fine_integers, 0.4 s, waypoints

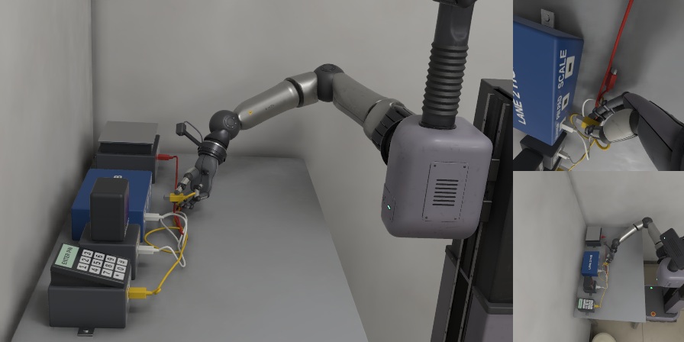R 532 -143 59, 53 84 -13, -11 -8 -99, 8, tips 12 29 105, 20 49 106, 5 50 106, -8 36 47. Base. Camera 495 1254 649, -8 -93 -35, -100 6 6
53212,-14302,5882,-16345,5160,-3893,802,1199,2860,10514,2013,4877,10605,498,4966,10556,-828,3597,4681,0,0,0

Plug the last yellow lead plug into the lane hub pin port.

54581,-14891,4546,-16085,4607,-3917,0,1396,4511,9979,1838,3939,10250,465,4222,10207,-823,3525,4723,1,3,0
